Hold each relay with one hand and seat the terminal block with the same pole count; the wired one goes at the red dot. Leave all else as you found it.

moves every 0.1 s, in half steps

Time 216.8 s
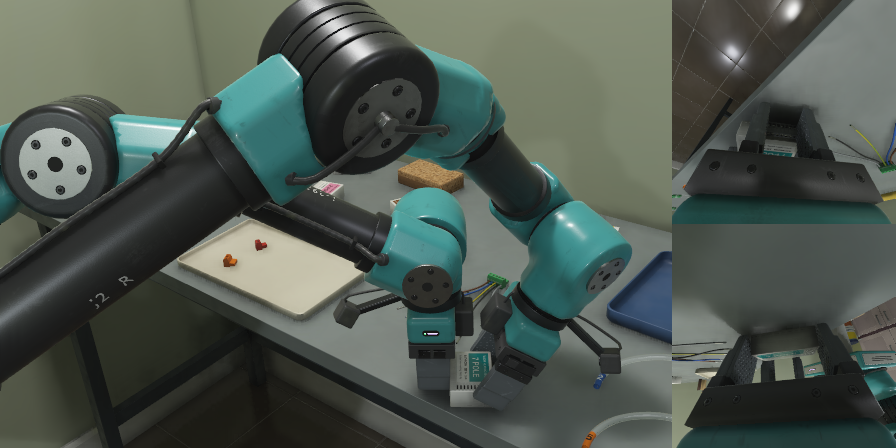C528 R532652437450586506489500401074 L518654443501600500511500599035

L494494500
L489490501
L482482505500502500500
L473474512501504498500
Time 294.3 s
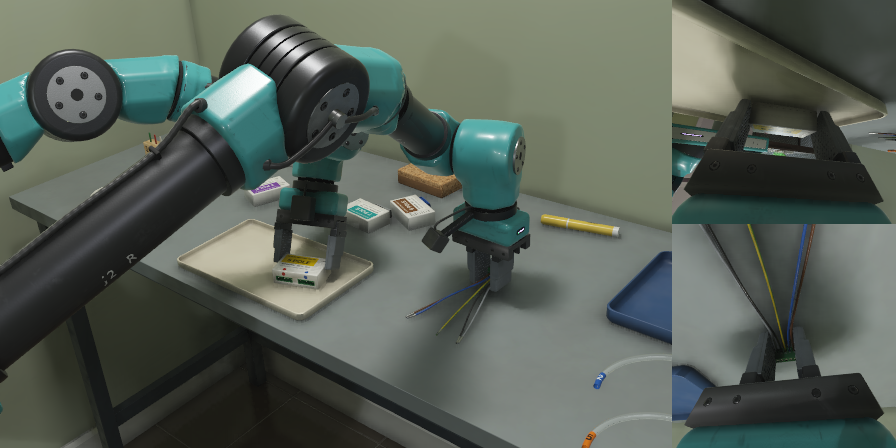C528 R543650490500600500429500571025 L476651508482587454593500463074

R496452501 L500474500
R490450499501496498500 L500466500
R474454496501490496500 L497460501501494496500
R454462491500484494500 L494458504501488492500
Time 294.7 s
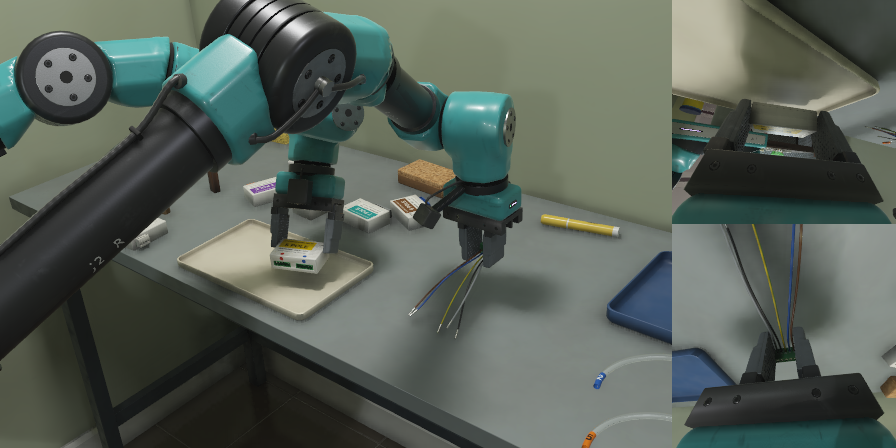C528 R538640489502600501426501567025 L476643508485587454594498466074

R433474487501476492500 L491462510502482488500
R411482484501468492500 L487466513502476486500
R402486483499464489500 L485470514502472482500
R395488481500462487500 L482472515500470479500
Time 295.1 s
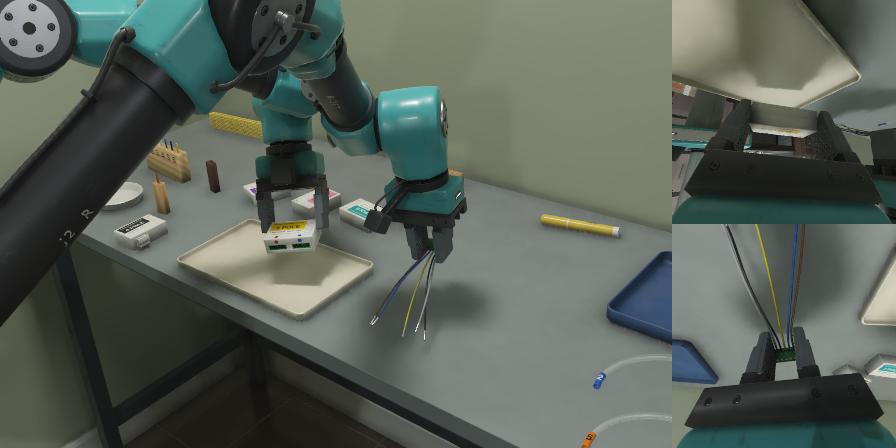C528 R519636485510599502412508547025 L473636511504589454598487484074

R397490479498464487500 L484474516498470480500
R395490479497464489500 L485474514496470480500
R395490481497464489500 L487476506495474482500
R395490481495464488500 L489478494496478486500
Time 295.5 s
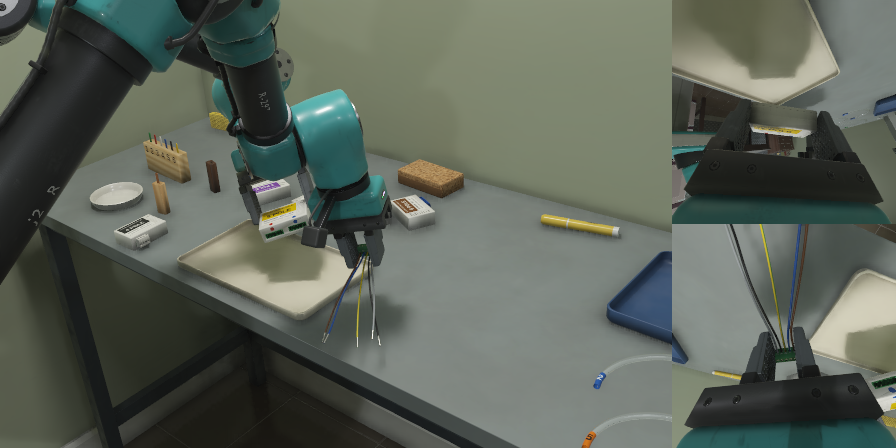C528 R496634481520598504404518521025 L470631513526585455596473505074

R397490481494464487500 L495486484497484491500
R399490482494464487500 L499492477498492493500
R407492489495468488500 L502496475
R422492500495474490500 L502498482
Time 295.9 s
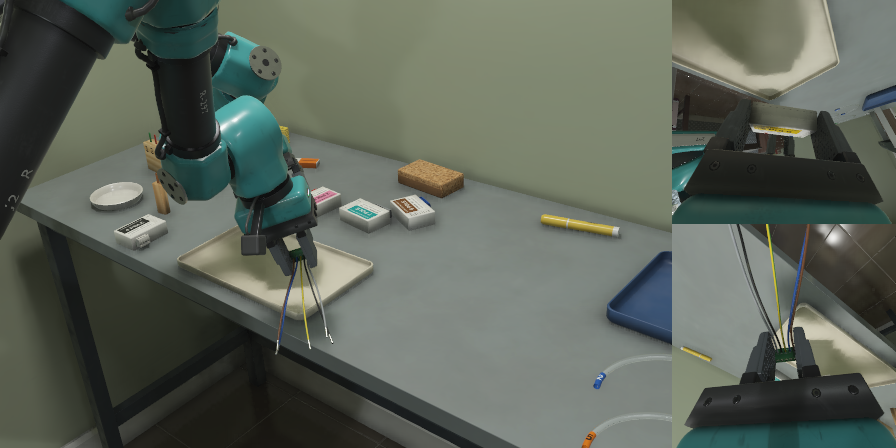C528 R475632477528596506404528496025 L470630508532584456595469511074

R445494514496482494500 L501500492500498500500
R465496522497488497500
R482500524 L500500500
R491500520
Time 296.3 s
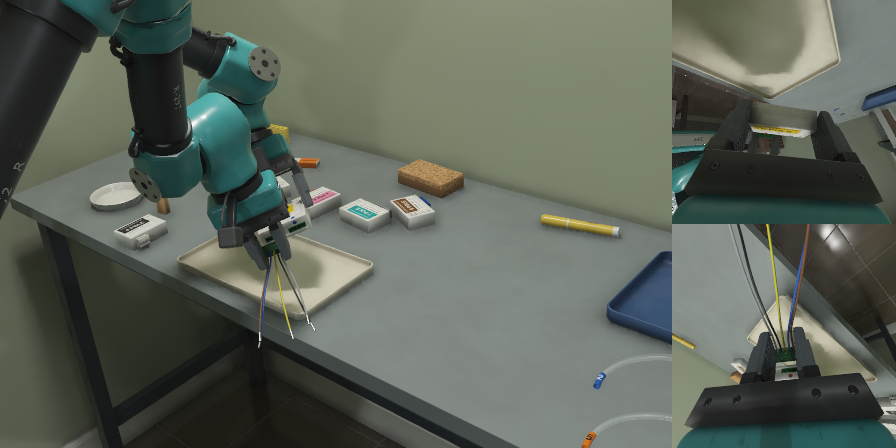C528 R468631482530595506405530488025 L470630508533584456594469512074

hold
hold
hold
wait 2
R502500507501500498500
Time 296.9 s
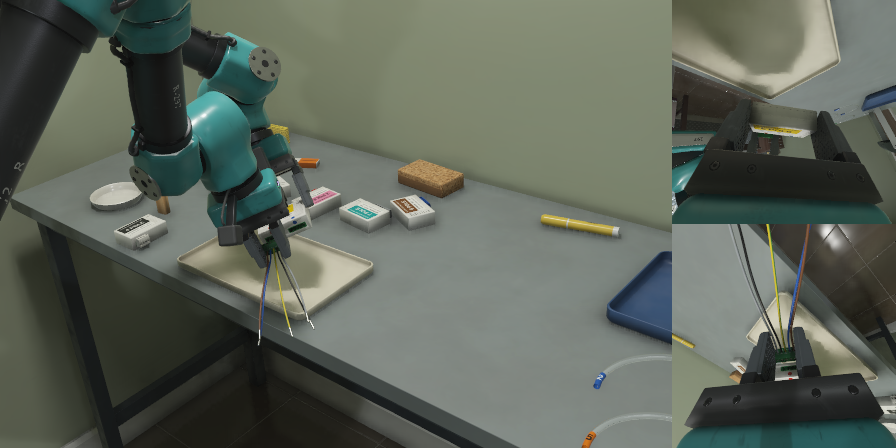C528 R468631482530595506405530488025 L470630508533584456594470512074

R502502513
R500504519
R501502521
R500500519
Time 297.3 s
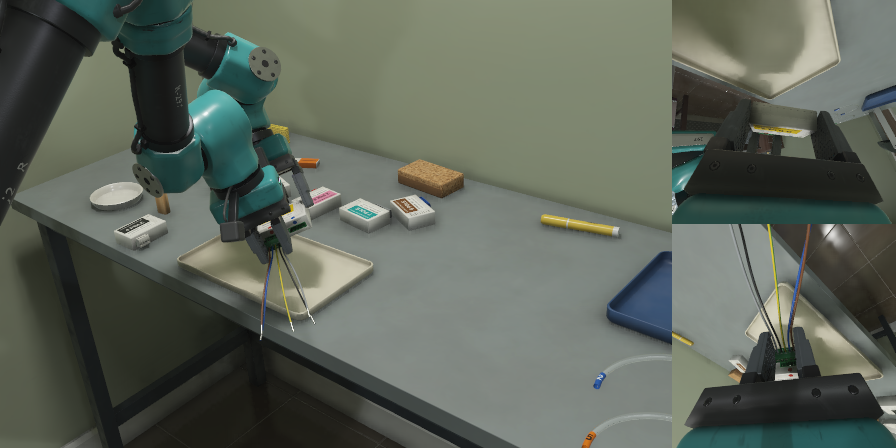C528 R469632486530595506406531488025 L470630508533584456594470512074

R500500513
R499500508
R500500506
R500500506
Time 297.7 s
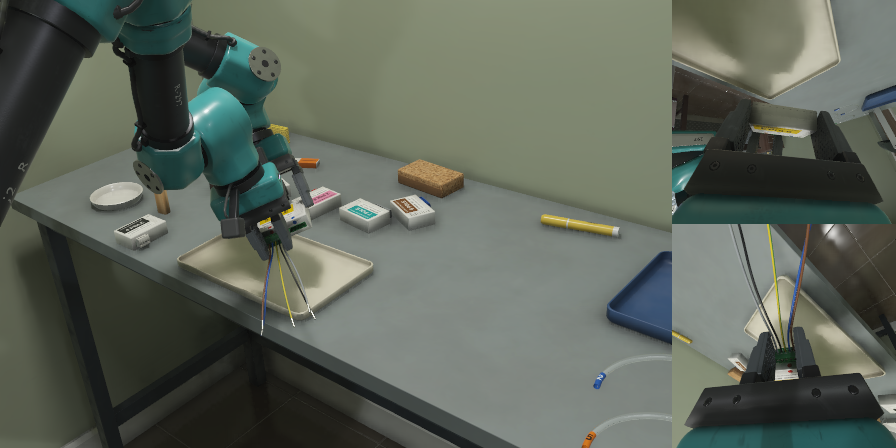C528 R468632488530595507406531488025 L470630508533584456594470512074

R501500504
R499500502
R499500502
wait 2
R497500501502500501500
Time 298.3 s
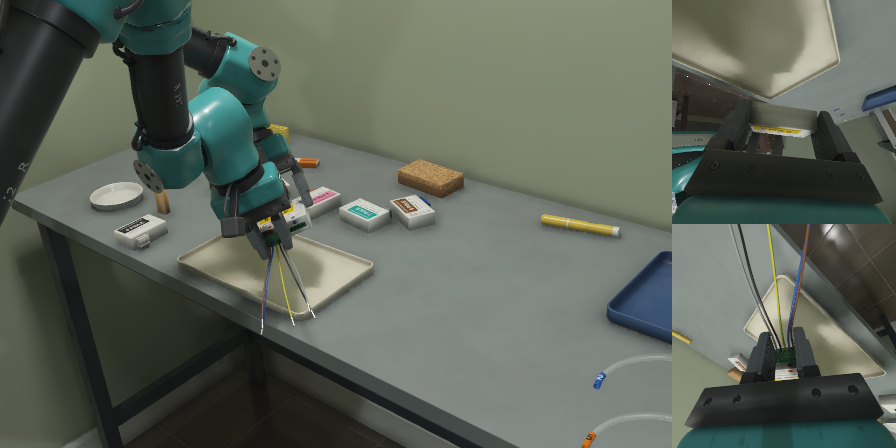C528 R468632489530595506406531488025 L470630508533584456595470512074

R496502501 L501500496
L501500496498500499500
hold
R497500501
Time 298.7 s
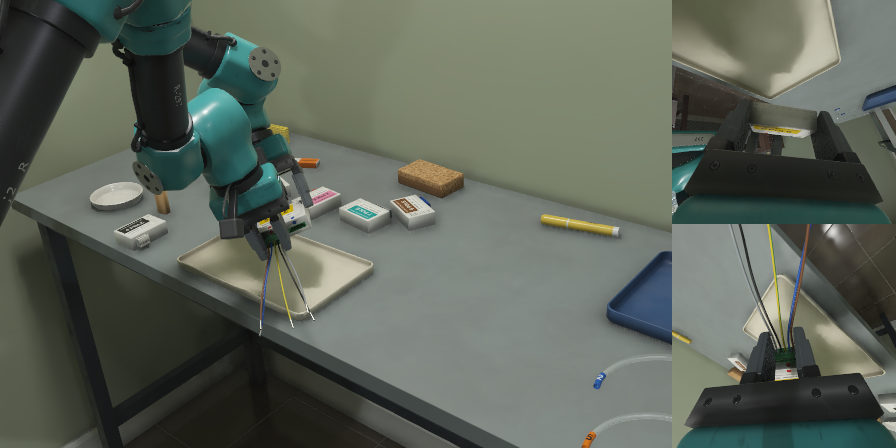C528 R468632489530595507406531489025 L470630508532584456595469512074

R496500501
hold
hold
R499500502
R501500503502498501500 L503500497
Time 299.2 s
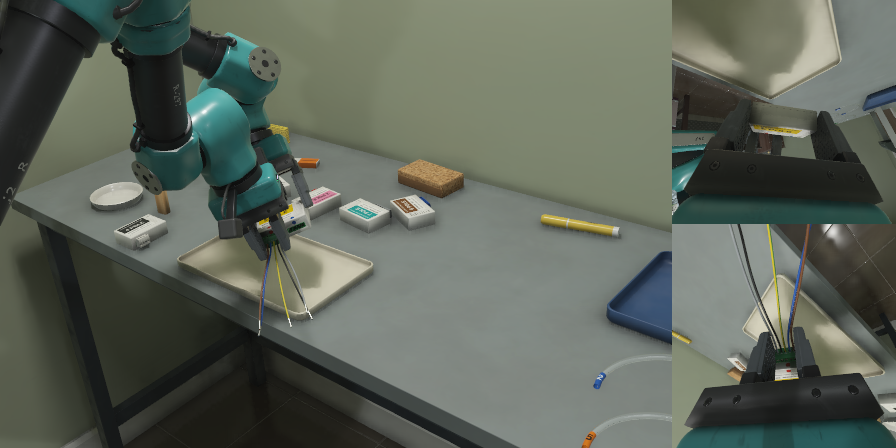C528 R468632489530595507406531489025 L469630508532584456595470511074

R503500503
R503498505 L502498494
R500498506
R500500506502500501500 L501500492
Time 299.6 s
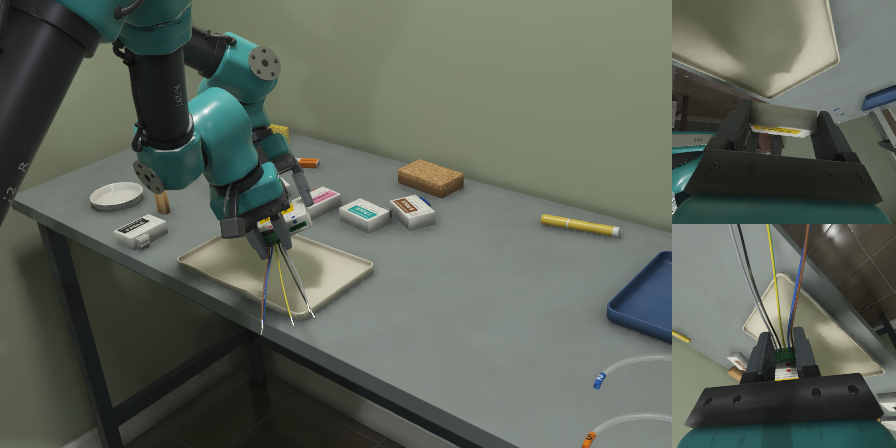C528 R468632489530595507406531488025 L470629508533584456594469512074

hold
hold
hold
R498498508504498501500
R497498510 L501500490494500500500
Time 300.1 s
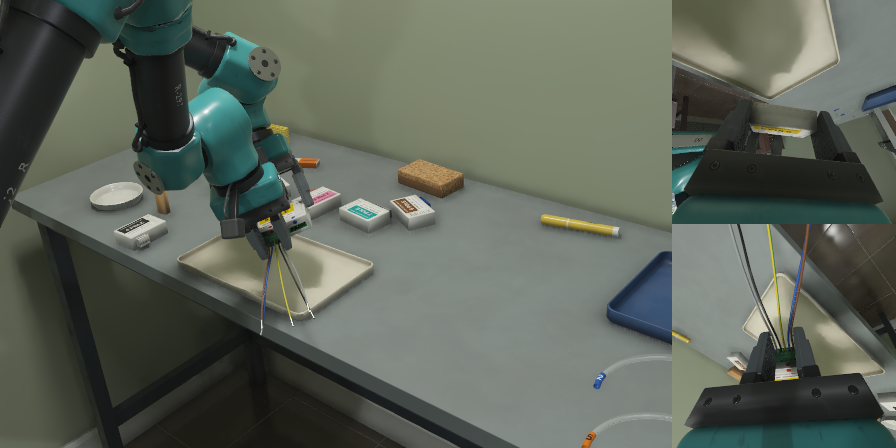C528 R468632489530595508406531488025 L470629508532584457595469511074

R498498512
R498500514504498499500 L502502488
R497500516 L502502486496498499500
R497500516 L503502484
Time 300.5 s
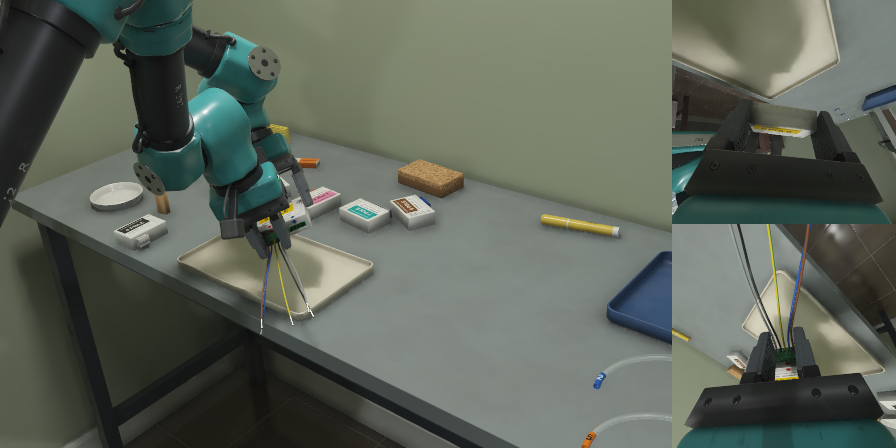C528 R468632490530595509406531488025 L470629508533584456594469512074

R498498518506498502500 L504500482
R499498516
hold
hold
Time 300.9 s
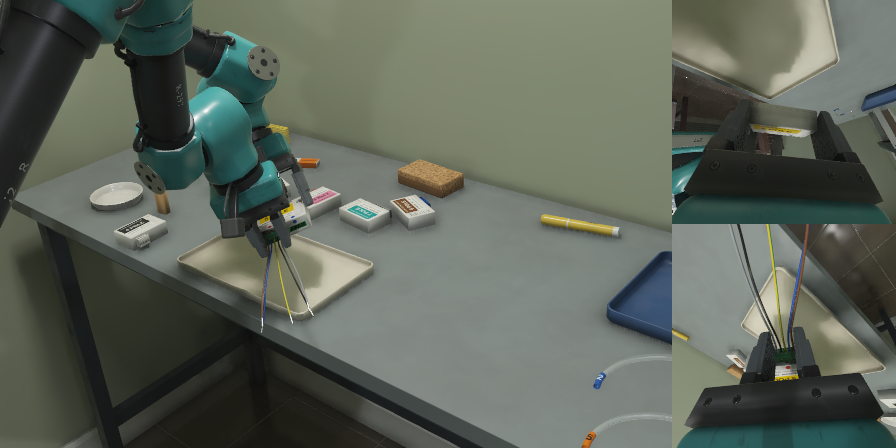C528 R468632491530595510406531489025 L470629508533584457594469512074

hold
R499500510500500500500 L502502488
R499500508496500499500 L502502492494500500500
R499500504496500499500 L501502496496500501500
R500500500498500499500 L501502498500500500500
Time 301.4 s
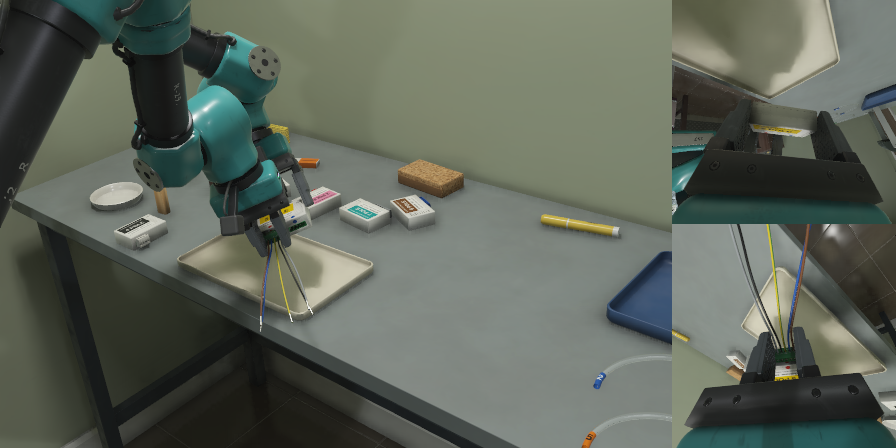C528 R468632491530595507406531489025 L470629508533583456594469512074

R501500498498500499500 L500500500
L499500504
R499500497 L499500504502502501500
hold
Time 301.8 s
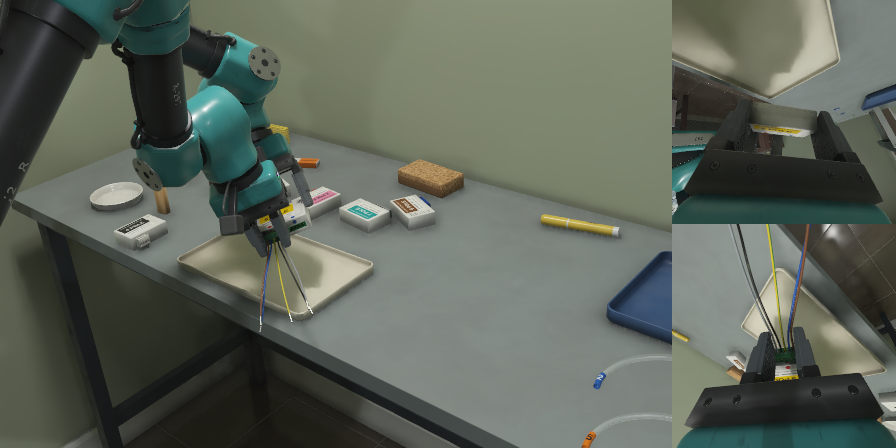C528 R468632491530595507406531489025 L470630508533583456594469512074

hold
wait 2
R501500498498500499531 L499500502
R500500500 L500500500500500500500
hold
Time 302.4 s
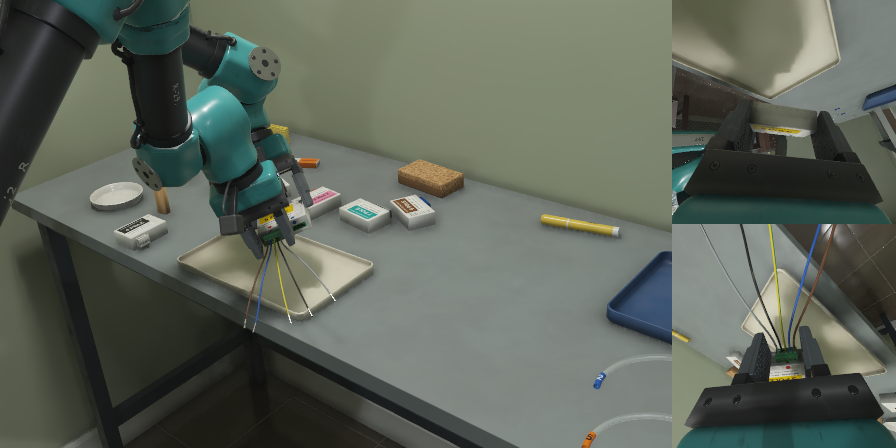C528 R468632491530595506406531489042 L470630508533583456594469512074

hold
hold
hold
hold
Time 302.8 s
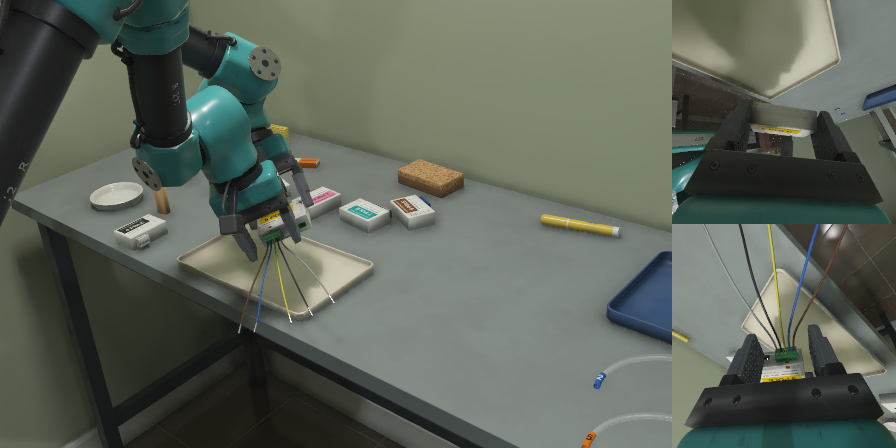C528 R468632491530595506406531488056 L470630508533583456594469511074

R499494497 L500498506
R498488493 L500498513500498500500
R496480486 L504500520499494502500
R494474479502500501505 L512502523499490504500
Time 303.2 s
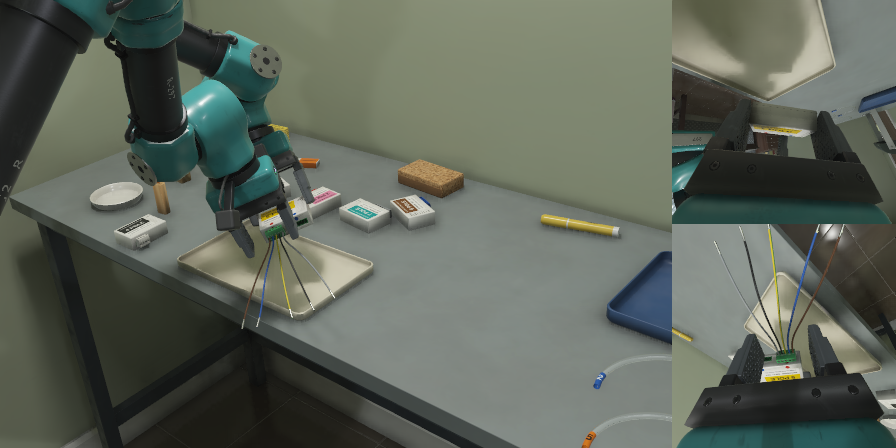C528 R467629489530595506406531488058 L470630511533584456594470514074

R494470467501500503500 L530504516498478508500
R497472451499500504510 L546508507497466510500
R502480435499500504500 L563512495496456511500
R506488422498500506513 L574512486494448513500
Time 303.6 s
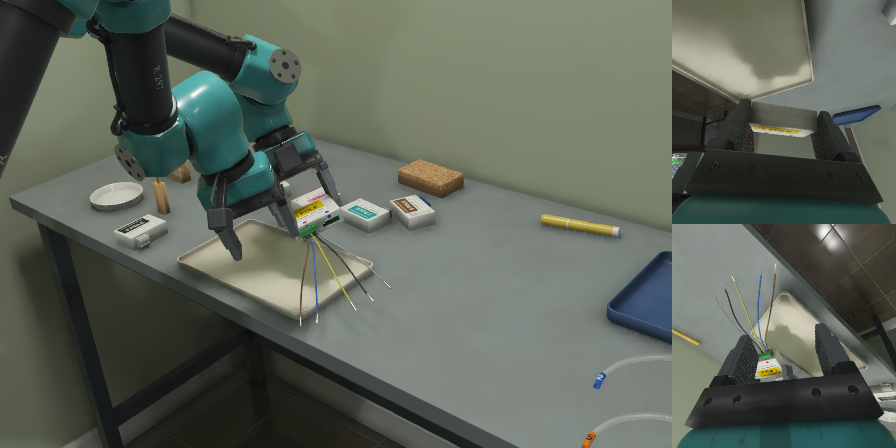C528 R467624477528596507405528488075 L482632512537585464589479541074

R510492411498500508500 L582514480492444512500
R511494409498500508511 L580512482492444512500
R510496413498500506500 L582512480491442510500
R508496429498500506503 L582514480489442507500
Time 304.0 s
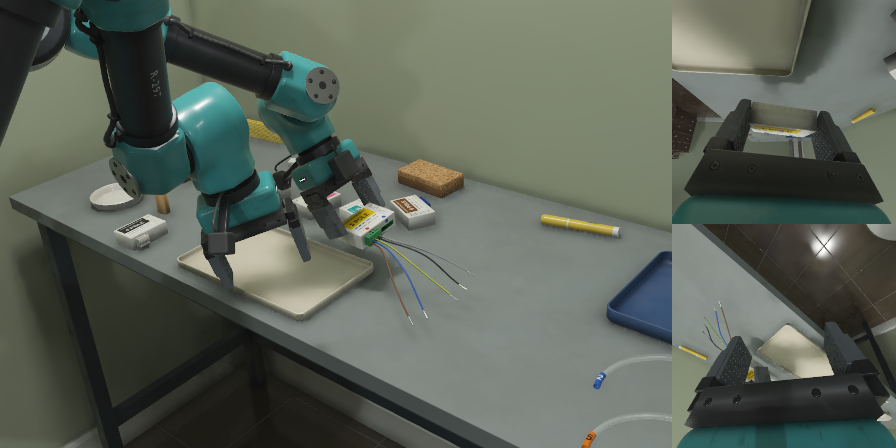C528 R469622458523597505404524488094 L499634508543587475565490575074

R506498449 L580514480488444505500
R504500468499500502500 L576516480489446503500
R501500484499500502500 L564522483491454501500
L548528488492466499500
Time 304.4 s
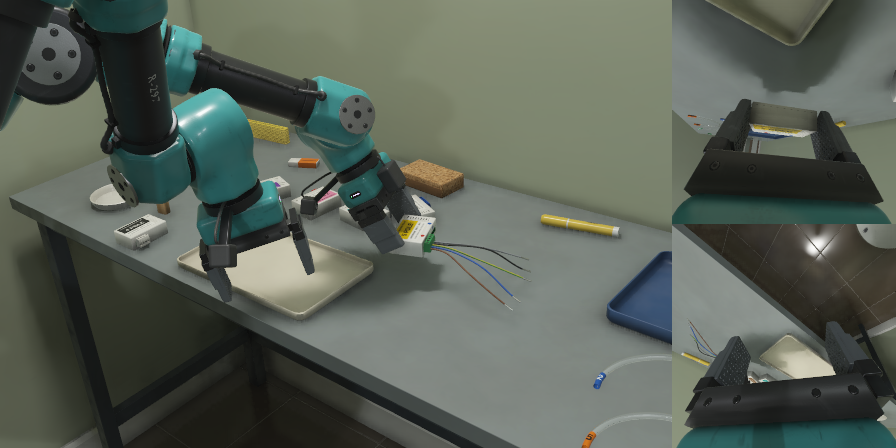C528 R470622452521598505403522488094 L514639504548587485533498594074

L530536493494480500500
L514544496498490499500
L504544499
R500500500 L500540500500498500500
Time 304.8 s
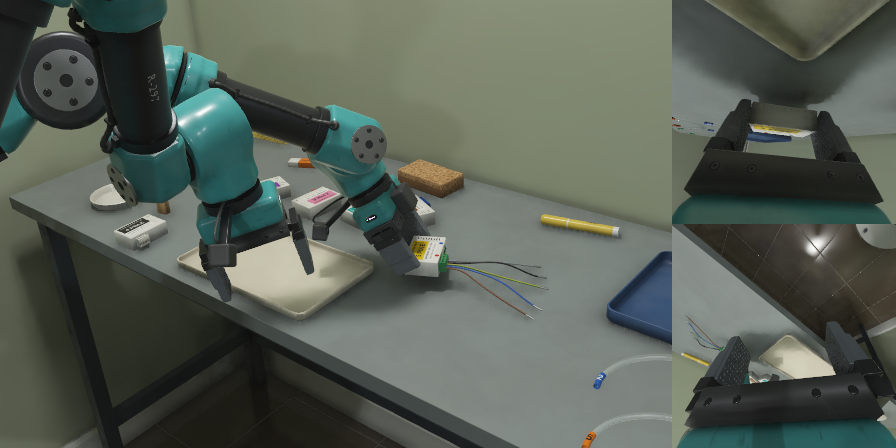C528 R470622452521598505403522488094 L517647503549586487527499596074

L500532500
L500522500
L500514500
L500508500
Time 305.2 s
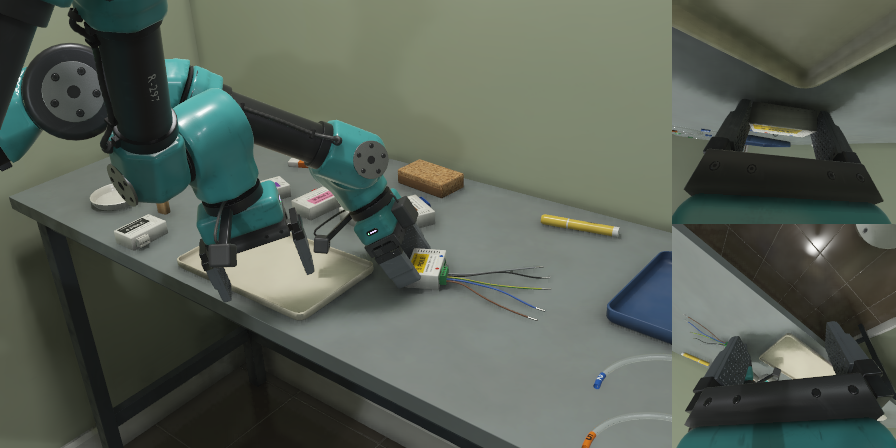C528 R470622452521598505403522488094 L517652503549586487526500597074

hold
L500500500500500500520
L500500500
hold
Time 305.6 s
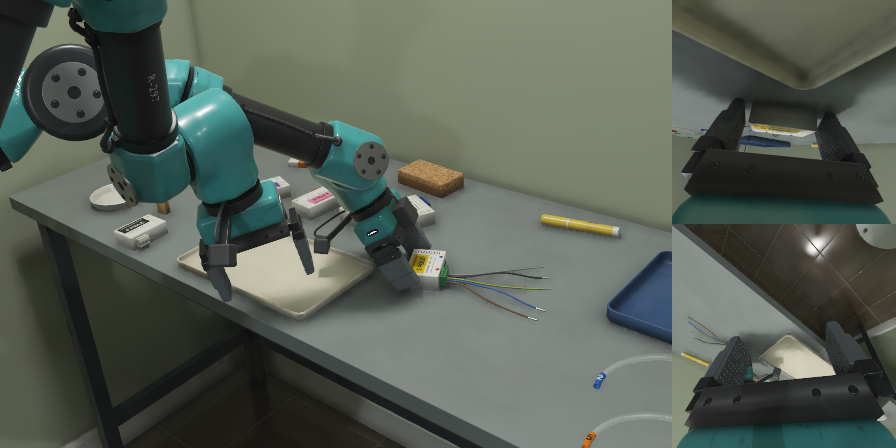C528 R470622452521598505403522488094 L517653503549586487526500597092

hold
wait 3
L500494500
L500486500
L500474500
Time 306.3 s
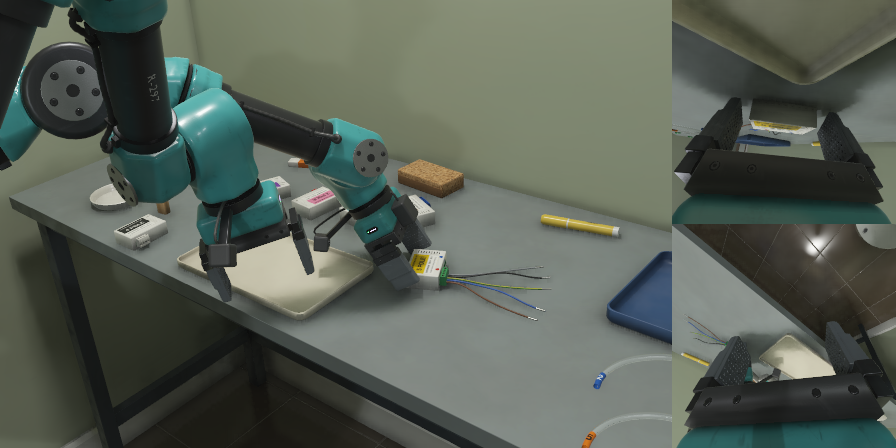C528 R470622452521598505403522488094 L517652503549586487526500597094

L498466499
L492452498501500503500
L484442497501500504500
L473432493501500509500
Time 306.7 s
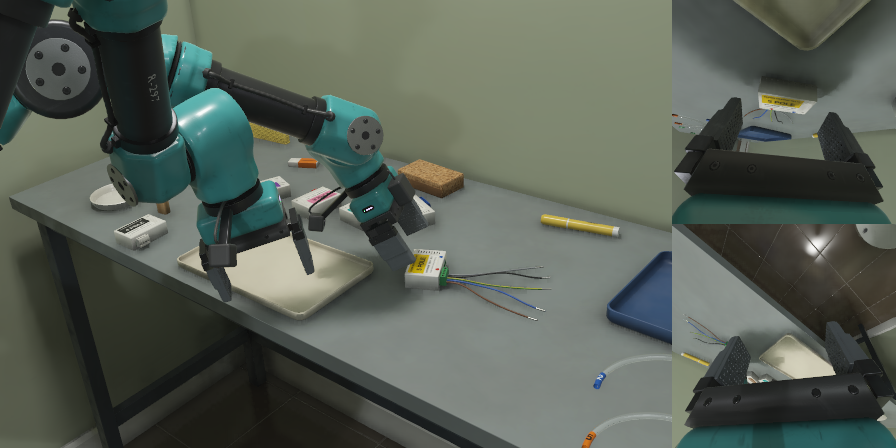C528 R470622452521598505403522488094 L516641503548587488526500597094

L463430490504500514500
L458430488505500516500
L459442489503500516500
L471458493503500511500
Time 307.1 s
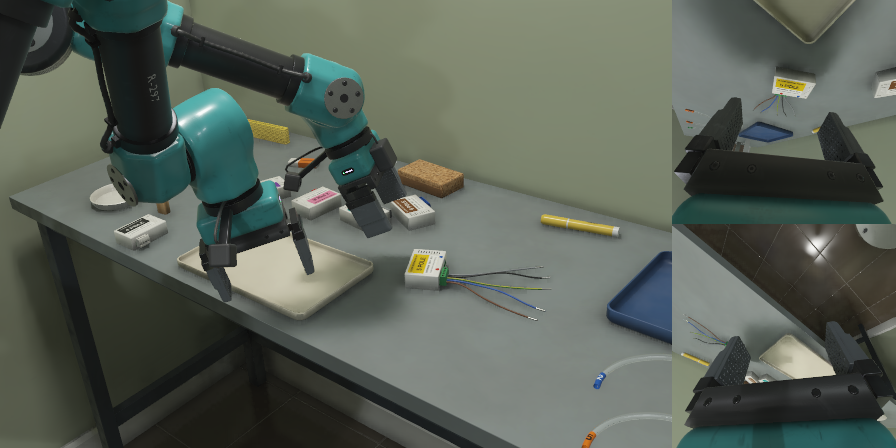C528 R470622452521598505403522488094 L507627501538592490526500597094

L483474494502500507500
L490486497
hold
hold
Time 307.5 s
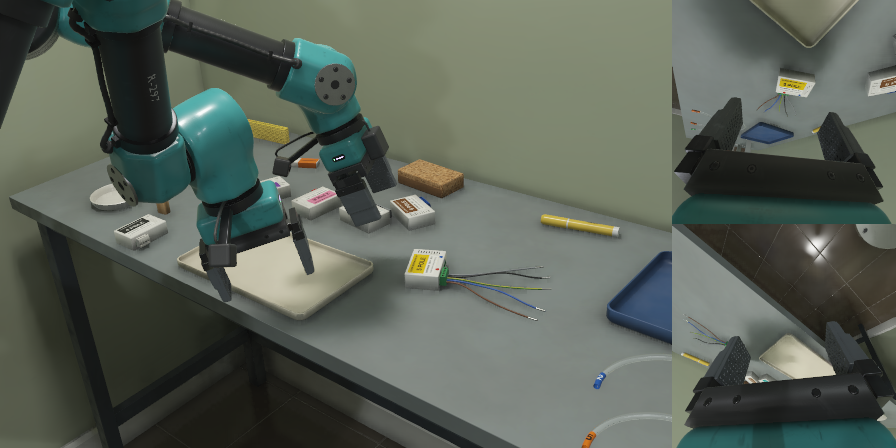C528 R470622452521598505403522488094 L504623500535593491526500597094

hold
hold
hold
hold
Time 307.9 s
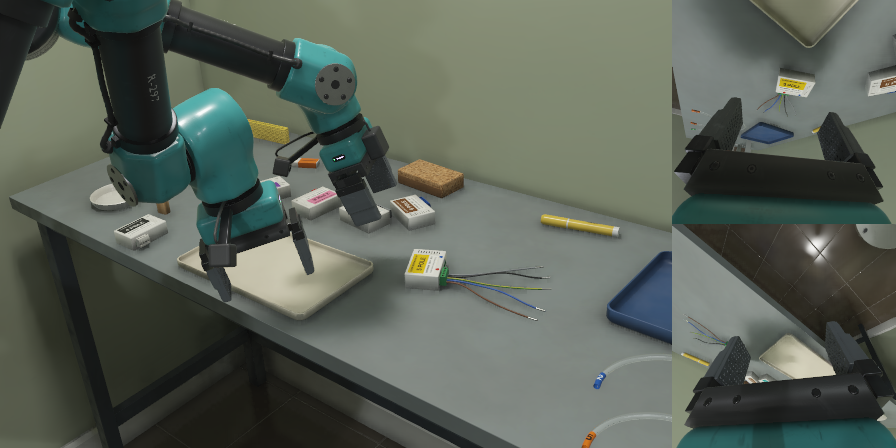C528 R470622452521598505403522488094 L504623500535593491526500597094

hold
hold
hold
hold
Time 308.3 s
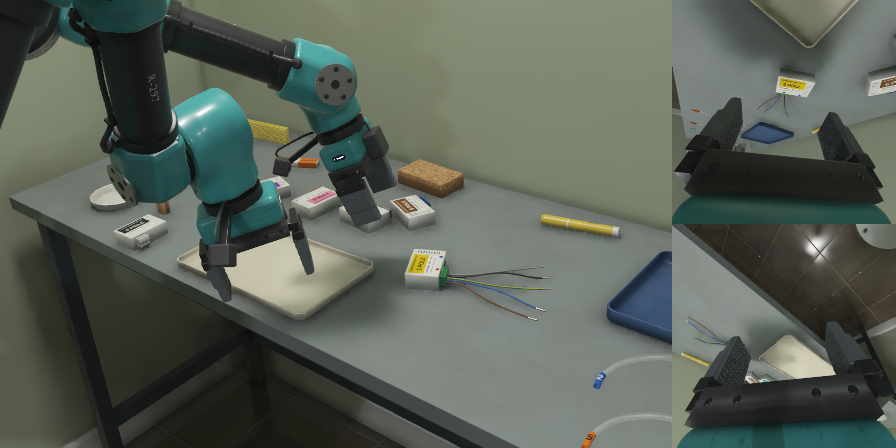C528 R470622452521598505403522488094 L504623500535593491526500597094

done
